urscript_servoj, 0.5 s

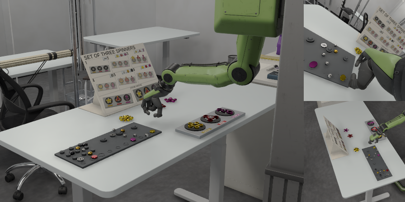R joints 5 12 79 -51 21, 506 -275 68, -3 1 -100, 95 -31 -3, 14, tips 17 26 106, 17 68 107, 7 44 74, -10 40 66. Torso joints 908. Camera -287 1113 668, 47 -82 -32, -87 -50 0
servoj([0.0878, 0.2103, 1.3819, -0.8842, 0.3637])
rq_move(217)
set_thumb([0.017, 0.026, 0.106])
set_index([0.017, 0.068, 0.107])
set_middle([0.007, 0.044, 0.074])
set_ring([-0.010, 0.040, 0.066])
set_torso([0.908])

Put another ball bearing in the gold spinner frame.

servoj([0.3294, 0.0344, 1.0518, -0.7519, 0.0746])
set_thumb([0.017, 0.027, 0.106])
set_index([0.017, 0.067, 0.107])
